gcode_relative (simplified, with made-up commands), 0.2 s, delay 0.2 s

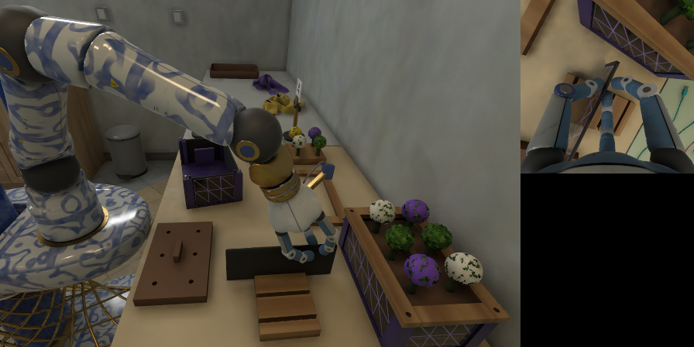R 616 -232 890, 46 0 -89, 1 -100 0, 14, tips 0 -15 146, 14 8 147, -13 7 147. Base. Camera 469 -571 1269, 10 84 -54, 99 -9 4

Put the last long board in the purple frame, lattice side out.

G91 G1 X0.4 Y-0.2 Z-1.7 A0.0 B0.0 C0.0 S5.7
M100 (thumb) 0.0 -4.0 0.1
M100 (index) 1.8 0.9 0.2
M100 (middle) 3.1 -1.8 0.2
